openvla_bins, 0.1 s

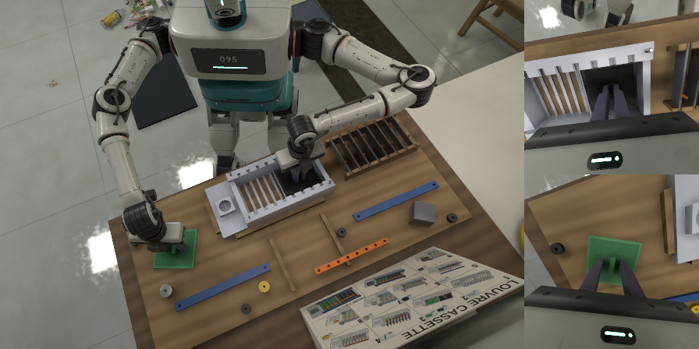R -257 211 1004, 6 44 90, 100 -1 -7, 40. L 114 7 1071, 7 44 90, 92 -38 12, 11. Base. Camera 1006, -7 -44 -89

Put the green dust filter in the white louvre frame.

128 128 128 128 128 128 15 128 128 128 128 128 128 16 128 128 128
